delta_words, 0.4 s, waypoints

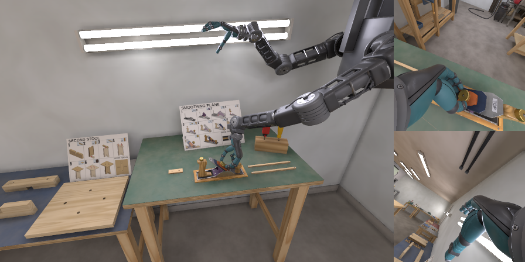R 69 29 974, -81 57 -11, -56 -82 -8, 96, tips 15 -12 123, 21 106 124, 4 106 125, -13 107 122. L 118 605 758, -69 72 -9, -56 -45 70, 30, tips 15 -25 124, 24 -69 125, 6 -69 125, -10 -44 56. Base. Camera 680, -3 47 88, 100 5 0

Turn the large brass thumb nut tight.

R right 0t500500500i500500500m500500500r500500500 L left 2 up 3 tipaway 36 ccw 38 tipleft 5 close 1t500500500i500500500m500500500r500500500 B500500500
